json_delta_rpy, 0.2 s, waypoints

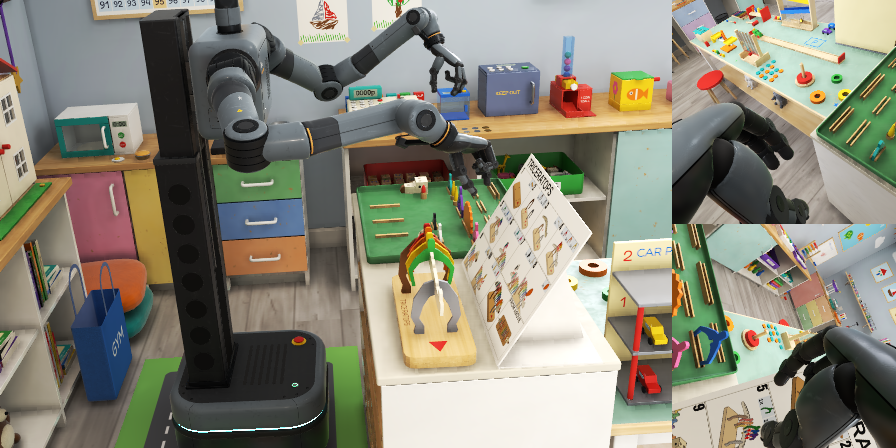R 624 -413 213, 36 -20 -91, 76 63 16, 22, tips 17 20 123, 26 73 125, 6 44 75, -13 40 66. L 633 275 255, -21 -24 -95, -92 36 12, 42, tips 17 -17 124, 26 -76 125, 6 -76 124, -13 -40 66. Base. Camera 344 -1961 814, -2 92 -40, 100 0 -6

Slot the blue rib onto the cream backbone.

{"right": {"position": {"x": 21.6, "y": 34.5, "z": -5.1}, "rotation": {"roll": -1.2, "pitch": -0.2, "yaw": 9.1}, "thumb": {"thumb_x": 0.1, "thumb_y": -0.2, "thumb_z": 0.0}, "index": {"index_x": 0.2, "index_y": 0.0, "index_z": 0.0}, "ring": {"ring_x": -0.2, "ring_y": 0.2, "ring_z": -0.7}}, "left": {"position": {"x": 0.1, "y": 0.1, "z": 0.0}, "rotation": {"roll": -0.1, "pitch": 0.0, "yaw": 0.0}, "thumb": {"thumb_x": -0.1, "thumb_y": 0.5, "thumb_z": 0.0}, "index": {"index_x": 0.5, "index_y": 0.0, "index_z": 0.0}, "middle": {"middle_x": 0.0, "middle_y": -0.5, "middle_z": -0.1}, "ring": {"ring_x": -0.1, "ring_y": 0.0, "ring_z": 0.1}}, "base": {"forward": 0.0, "left": -0.1, "turn_left": 0.0}}
